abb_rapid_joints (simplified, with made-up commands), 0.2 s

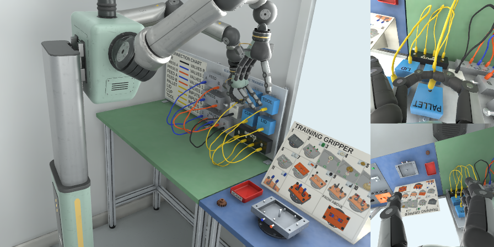R joints 151 44 -136 108 -80 38 51, 479 -313 1336, 0 0 -100, 0 100 0, 126, tips 0 -75 145, 23 74 147, 0 74 147, -23 74 147. L joints 106 -2 -116 68 -63 15 87, 637 -55 1136, 18 -7 -98, -22 97 -11, 0, tips 0 9 128, 23 -104 128, 0 -3 130, -23 -103 129. Torso joints 912. Base. Camera -313 -1207 1707, 46 78 -42, 88 -48 6
T_ROB_R: MoveAbsJ [151.0,43.7,-135.7,108.4,-80.5,38.4,50.7], v10, fine, tool0;
T_ROB_R: g_MoveTo 126.1;
T_ROB_R: Set_thumb [0.0,-75.3,145.1];
T_ROB_R: Set_index [23.0,73.7,146.7];
T_ROB_R: Set_middle [0.0,73.7,146.7];
T_ROB_R: Set_ring [-23.0,73.7,146.7];
T_ROB_L: MoveAbsJ [105.8,-2.4,-115.8,68.2,-63.2,15.4,87.3], v10, fine, tool0;
T_ROB_L: g_MoveTo 0.0;
T_ROB_L: Set_thumb [0.0,8.9,128.0];
T_ROB_L: Set_index [23.0,-103.6,128.3];
T_ROB_L: Set_middle [0.0,-2.9,129.9];
T_ROB_L: Set_ring [-23.0,-103.1,128.8];
Set_torso [912.4];
Set_base [0.0,0.0,0.0];

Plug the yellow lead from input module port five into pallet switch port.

T_ROB_R: MoveAbsJ [151.0,43.7,-135.7,108.5,-80.5,38.5,50.7], v10, fine, tool0;
T_ROB_R: Set_index [23.0,73.6,146.8];
T_ROB_R: Set_middle [0.0,73.6,146.8];
T_ROB_L: MoveAbsJ [103.9,-3.4,-117.2,64.3,-61.9,15.9,84.7], v100, fine, tool0;
T_ROB_L: Set_thumb [0.0,-6.0,117.4];
T_ROB_L: Set_index [23.0,-105.1,126.7];
T_ROB_L: Set_middle [0.0,20.3,110.7];
T_ROB_L: Set_ring [-23.0,-104.3,127.6];
Set_base [0.2,0.0,0.0];
